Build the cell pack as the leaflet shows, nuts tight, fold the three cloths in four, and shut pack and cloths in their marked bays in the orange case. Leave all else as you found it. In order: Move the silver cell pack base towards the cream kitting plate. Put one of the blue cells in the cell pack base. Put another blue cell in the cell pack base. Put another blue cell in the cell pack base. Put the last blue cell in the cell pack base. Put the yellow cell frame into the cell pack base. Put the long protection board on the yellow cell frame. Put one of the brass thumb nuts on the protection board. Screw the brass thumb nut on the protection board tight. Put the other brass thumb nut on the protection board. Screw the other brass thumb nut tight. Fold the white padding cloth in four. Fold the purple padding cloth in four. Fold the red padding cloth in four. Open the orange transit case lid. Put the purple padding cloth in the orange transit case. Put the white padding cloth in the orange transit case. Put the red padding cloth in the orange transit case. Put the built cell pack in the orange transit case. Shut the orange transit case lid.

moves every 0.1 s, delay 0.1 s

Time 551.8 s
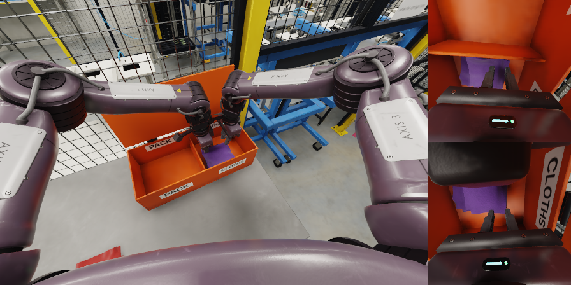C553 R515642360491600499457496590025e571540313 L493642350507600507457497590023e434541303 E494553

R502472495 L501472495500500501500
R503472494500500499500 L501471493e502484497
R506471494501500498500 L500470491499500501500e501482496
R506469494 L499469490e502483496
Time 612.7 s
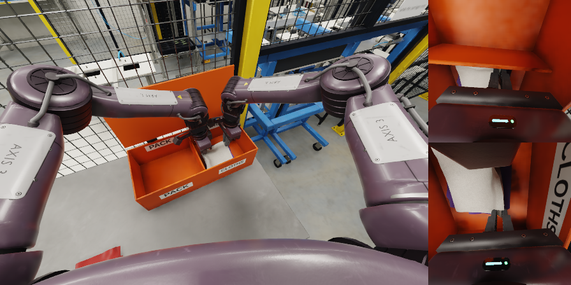C553 R517650362492600496457500590012e567545315 L492650350508600504457500590004e436544304 E494553

hold
hold
hold
R500499499500500500504 L499499499500500500504
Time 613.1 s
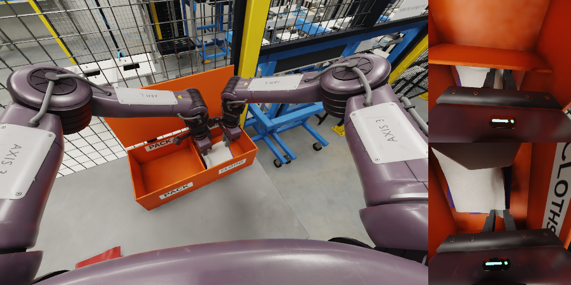C553 R517650361492600496457500590019e568545315 L492650350508600504457500590018e436544304 E494553

R500497499 L499497499
R499494499 L499494499
R499491500 L499491500
R499489500 L499489500
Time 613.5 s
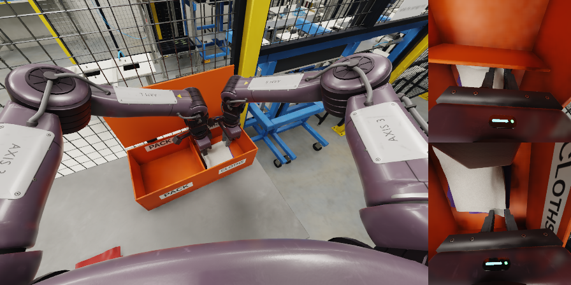C553 R517649362492600496457500590023e568544314 L492649350508600504457500590022e436543304 E494553

R500487500 L499487500
R500484499500500500504 L500484499500500500503
R500480497 L500480497e501487498
R501476496500500500505 L501476496500500500505
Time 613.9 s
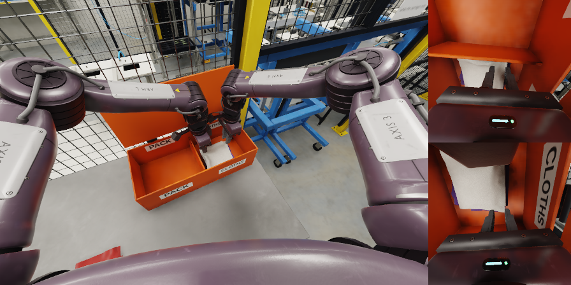C553 R517644362492600496457500590023e568541314 L492644350508600504458500591022e435540303 E494553

R502475495 L501475495
R502474495e501485497 L502475495
R502474494 L502474494
R503473493 L503472493
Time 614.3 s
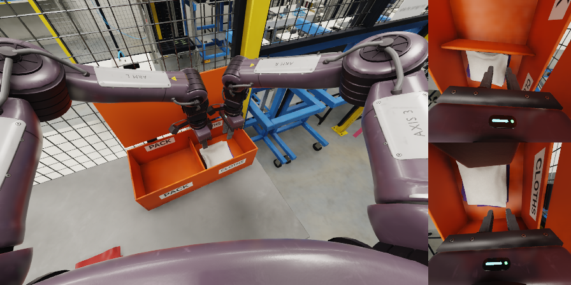C553 R517633361492600496457500590028e571535313 L492633349508600504457500590027e433533302 E494553

R504471490 L503471491
R504469489 L504470490
R504469489 L504469489
R504470490 L504470489
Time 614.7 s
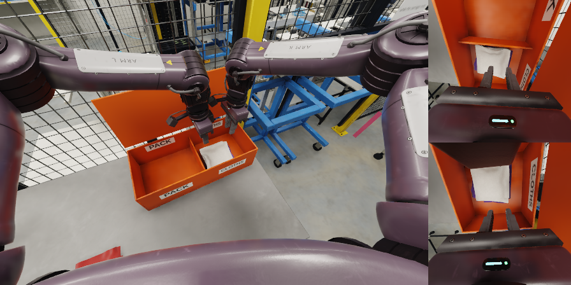C553 R519620357492600496457500590028e576528309 L494620346508600504457500590027e432527299 E494553

R503475491 L503476491e502487495
R502482493 L502483494
R501491496 L501490496
hold
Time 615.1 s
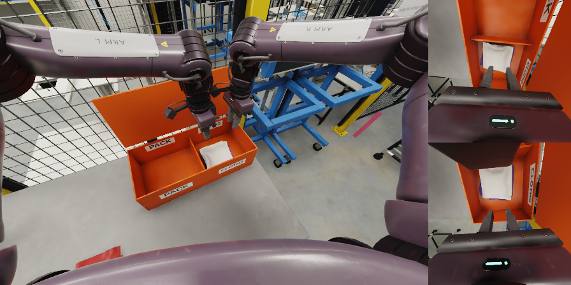C553 R520610354492600496457500590028e579523307 L495610343508600504457500591027e431521297 E494553

hold
L499500499
hold
hold
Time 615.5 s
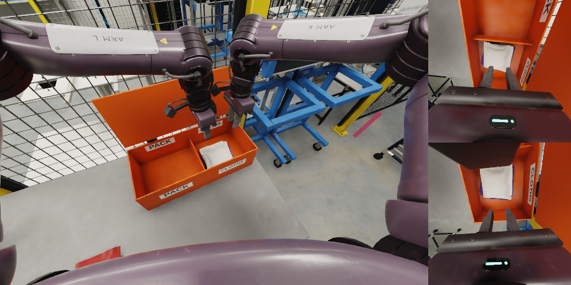C553 R520609354492600496457500590028e579523306 L495609342508600504457500591027e431520297 E494553

R499499494 L498500494
R497500489500501500500e501498499 L496501489
R495502481501502500500 L494503481500501500500
R493504472500502500500 L492504473500502500500
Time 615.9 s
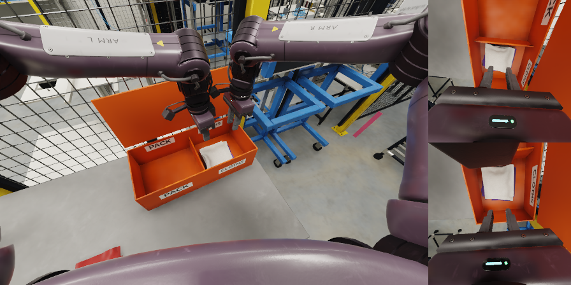C553 R520610351492600496458500591028e580522306 L494610339508600504458500591027e429521296 E494553

R492506466500502500500 L490505466500503500500
R491506463500503500500 L489506463500503500500
R491506461500503500500 L488507462500503500500e481500492
R490506461500503500500 L488507462500503500500
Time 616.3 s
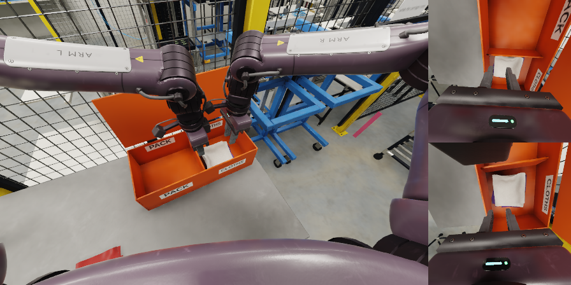C553 R516612336492600497462500592028e585524305 L490613325508600504462500592027e420521294 E494553

R490506461500503500500e500501500 L488506462500503500500
R491506462499503500500 L488506462499503500500
R491506462499502500500 L489506462499503500500
R491506462500502500500 L490507464500503500500
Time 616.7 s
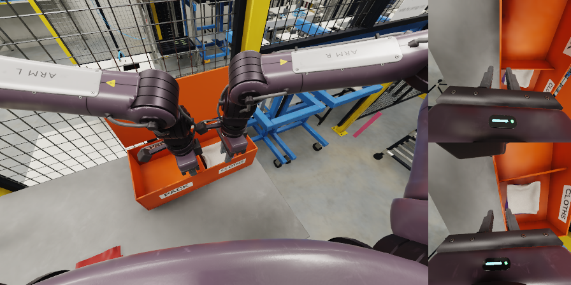C553 R511615318492600497466500594028e587525305 L484616306508600503466500594027e410522289 E494553

R492506465500503500500 L491506469500503500500e490501494
R493504470 L493504475
R495503479500501500500 L496502484500501500500
R497502487500501500500 L498501492
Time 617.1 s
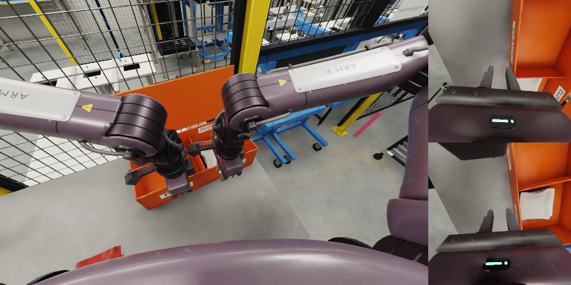C553 R508618305492600498469500595028e584526307 L481618296509600503469500595027e407523287 E494553

R499501493 L499500497
hold
hold
hold
hold
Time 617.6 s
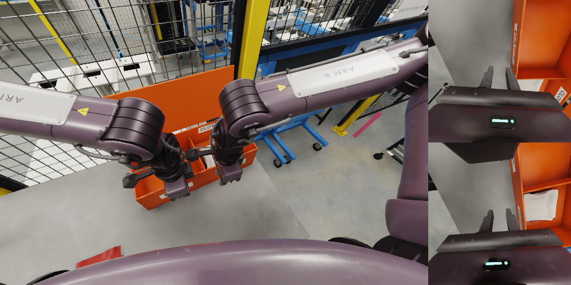C553 R508618304492600498470500595028e584526307 L481618295509600503469500595027e406523287 E494553

B499501500
B495506500
B488514500
B481522500
B476529500
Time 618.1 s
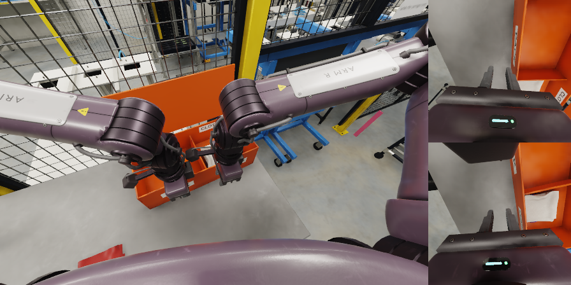C553 R507618303491600497470500595028e581526304 L480618295508600502469500595027e403523284 E494553

B471535501
B466540501
B462545500
B460548500
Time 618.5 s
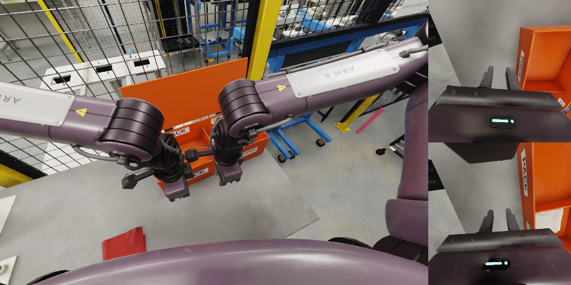C553 R508618303492600498470500595028e583526307 L481618295509600503469500595027e406523286 E494553

B458550500
B458551500
B458551500
B458550501
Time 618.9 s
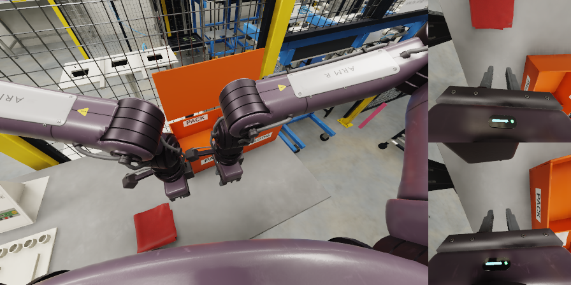C553 R508618304492600498470500595028e584526307 L481618295509600503469500595027e406523287 E494553

B459548501
B463544500
B467540500
B471535500
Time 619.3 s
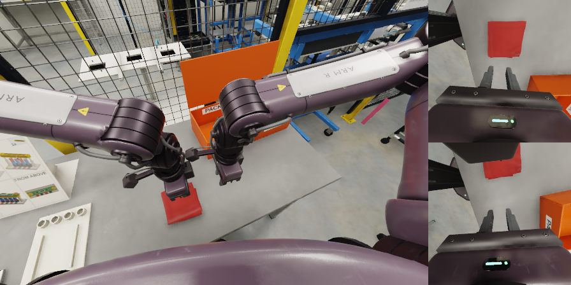C553 R508618304492600498470500595028e585526308 L481618296509600503469500595027e407523288 E494553

B475529500
B481521500
B488514500
B494508500
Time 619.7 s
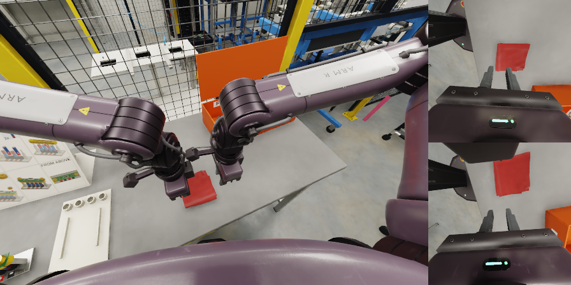C553 R508618304492600498470500595028e585527308 L481618296509600503469500595027e408523288 E494553

hold
hold
hold
hold
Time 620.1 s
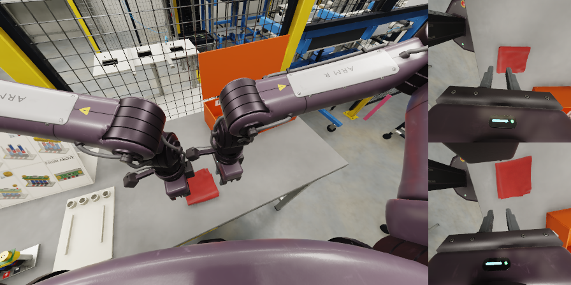C553 R508618304492600497470500595028e584526307 L481618295509600503469500595027e406523287 E494553

R500499497500500500500
R500499498
hold
hold
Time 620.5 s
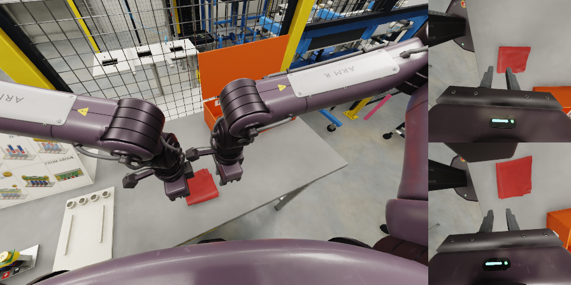C553 R508618304492600497470500595028e584526307 L481618295509600503469500595027e406523287 E494553

R501504500 L500504499
R501510500501499498500 L500510499501500499500
R501519501501498497500 L500519500503499499500
R500527503502498496500 L499527500504499499503
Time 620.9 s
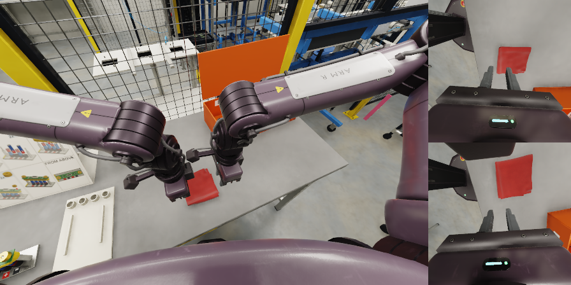C553 R508621304494600498469500595028e581528309 L481621296509599504469499595027e406526289 E494553

R501533504502497495500 L500533500504499498500
R501536505502496494497 L500536500504499498500e502522509
R502536505503497494500 L500536500504499498500e502522508
R502534504503498495500 L500534500504499498500e502523507
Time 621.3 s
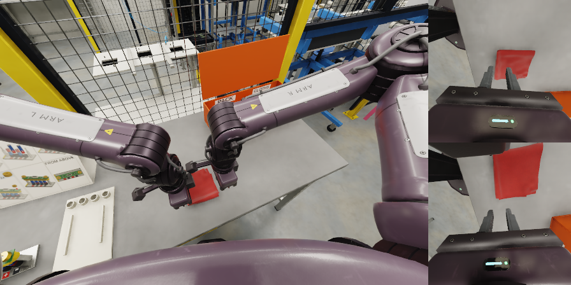C553 R509635306501600500465501594028e574534312 L481635296511599509468495595030e407533292 E494553

R501529502502498497500 L500530499503500498500e501521505
R500524500 L500525499502500499500
R500519500501499499500 L500519499
R501515499 L501514499
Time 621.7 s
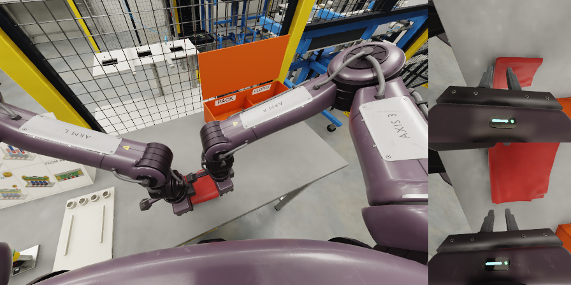C553 R509649307506600502462500593025e566542315 L481650296513598513467492594030e409543295 E494553

R500509499 L501509499
R500505499 L501505499
R500502499
L500500499
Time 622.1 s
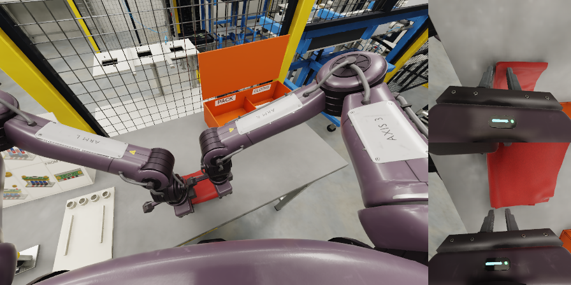C553 R509653308507600503462500592025e565544315 L481653296513598514467491594030e409545295 E494553

hold
hold
R501501499 L501501499
R501504499e498500500 L501504499
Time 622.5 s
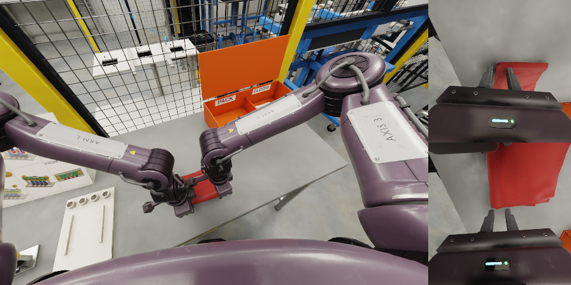C553 R509653308507600503462500592025e565544315 L481654296513598514467492594030e409546295 E494553

R501505500 L501505499
R500505500 L500505499
R499505499 L500505499
R499505498 L500505499
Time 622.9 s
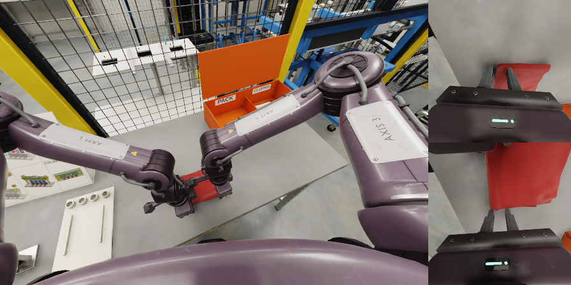C553 R509655308507600503462500592025e564544315 L481655296514598514467492594030e409547295 E494553

R499504498 L500504499
R500503498 L501503499
L501503499
R501502499
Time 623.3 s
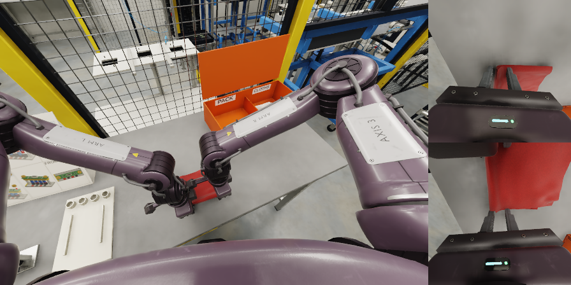C553 R509657308507600503462500592025e563546316 L481657296513598514467492594030e409548296 E494553

hold
hold
R501502499499500500497
R501502498 L501503498500500500496
R501502498500500500496 L501503497
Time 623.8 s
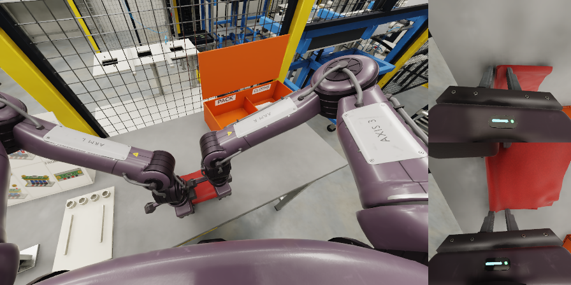C553 R509657308506600503462500592024e564546316 L481657297513598513467492594030e409548296 E494553

R502502498500500500504 L501502497499500499494
R502502497499500500509 L502502496498500499500
L502502496498500499500
R502502497 L501502497498500499496
